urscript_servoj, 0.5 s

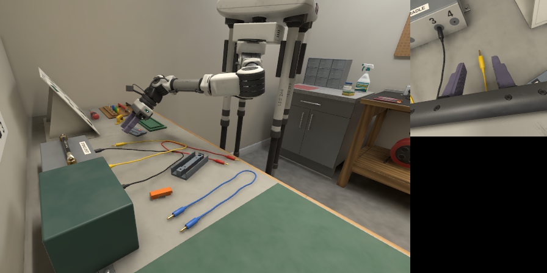R joints -26 85 100 116 142 66 -74, 744 -309 75, 62 -34 -71, -49 -87 0, 46. Torso joints 675. Base. Camera 1231 335 372, -80 -45 -40, -51 86 3
servoj([-0.4511, 1.4835, 1.7385, 2.0223, 2.4760, 1.1476, -1.2899])
rq_move(149)
set_torso([0.675])
set_base([0.000, 0.000, 0.0000])

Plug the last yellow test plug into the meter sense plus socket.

servoj([-0.3983, 1.3958, 1.8242, 1.8882, 2.5872, 1.0676, -1.3085])
rq_move(193)
